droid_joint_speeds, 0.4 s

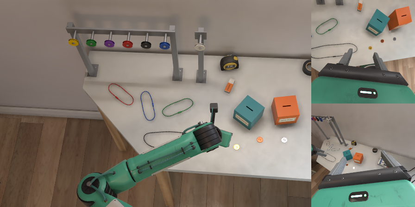R joints 28 59 -17 132 -124 55 17, 571 -242 362, 78 49 -40, 55 -83 6, 110. L joints 59 51 -66 119 56 -77 -132, 573 194 173, 40 -17 -90, -28 -96 6, 66. Torso joints 690. Camera 6 217 1672, 40 12 -91, 10 -99 -9

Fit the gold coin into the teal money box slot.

[0.00, 0.00, 0.00, 0.00, 0.00, 0.00, 0.00, 0.00, 0.07, -0.59, -0.27, -0.67, 0.17, -0.29, -0.30, 0.59, 0.000]
